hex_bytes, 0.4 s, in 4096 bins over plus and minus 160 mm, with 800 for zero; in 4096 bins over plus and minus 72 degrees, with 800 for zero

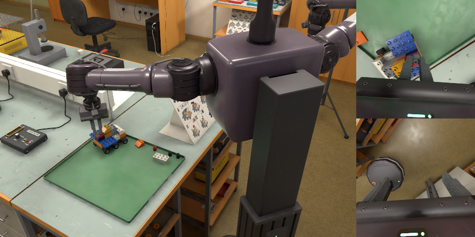R 561 668 1367, 0 100 0, 95 0 32, 110. L -365 857 1153, 0 100 0, -97 0 -24, 14. Base. Camera 970, -2 57 82, 100 3 0

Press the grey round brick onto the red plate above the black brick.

8008008008008008000008017FE81A800800800FF4800800800
